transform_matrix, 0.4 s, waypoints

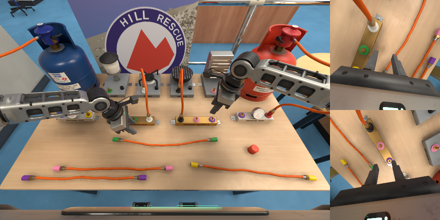R 449 -201 878, 4 12 -99, 95 -31 0, 37. L 393 138 806, 6 -32 -95, -98 -21 1, 38. Base. Head 0 54. Camera 113 0 1324, 58 0 -81, 0 -100 0
right matrix: 0.310 0.950 0.043 0.449 0.943 -0.313 0.115 -0.201 0.123 0.005 -0.992 0.878; gripper: 0.037
left matrix: 0.207 -0.977 0.057 0.393 -0.923 -0.215 -0.320 0.138 0.324 0.013 -0.946 0.806; gripper: 0.038
base: 0.000 0.000 0.000
head: 0.001 0.949

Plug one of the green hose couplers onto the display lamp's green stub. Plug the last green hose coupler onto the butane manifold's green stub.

right matrix: 0.132 0.991 -0.027 0.408 0.964 -0.135 -0.230 -0.204 -0.231 0.004 -0.973 0.858
left matrix: 0.088 -0.996 -0.016 0.383 -0.987 -0.089 0.136 0.182 -0.136 0.003 -0.991 0.806
